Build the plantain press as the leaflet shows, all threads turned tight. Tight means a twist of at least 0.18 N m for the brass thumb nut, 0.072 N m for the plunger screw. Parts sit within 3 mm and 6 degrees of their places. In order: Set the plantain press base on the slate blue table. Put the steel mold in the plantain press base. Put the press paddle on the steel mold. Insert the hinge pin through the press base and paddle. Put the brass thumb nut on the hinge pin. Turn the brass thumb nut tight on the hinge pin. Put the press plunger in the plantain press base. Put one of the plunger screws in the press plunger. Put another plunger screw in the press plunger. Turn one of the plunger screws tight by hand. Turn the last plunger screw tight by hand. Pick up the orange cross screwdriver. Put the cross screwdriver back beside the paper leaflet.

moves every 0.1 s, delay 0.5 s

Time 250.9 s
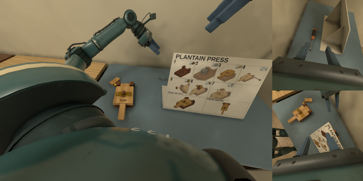C548 R552515326469588535545481587051e592492240 L535557379575564486481500402052e438550346 E542548

hold
hold
hold
hold
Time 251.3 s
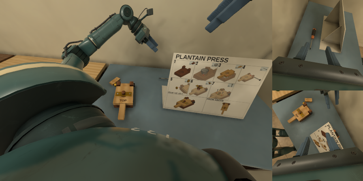C548 R552515326469588535545481587051e592492240 L533555379575564485481500402052e436548345 E542548

hold
hold
hold
hold
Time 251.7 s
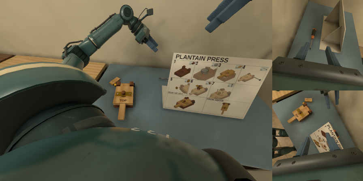C548 R552515326469588535545481587051e592492240 L533555379575564485481500402052e436548345 E542548

hold
hold
hold
hold
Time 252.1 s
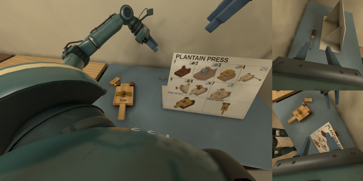C548 R552515326469588535545481587051e592492240 L533555379575564485481500402052e436548345 E542548

done
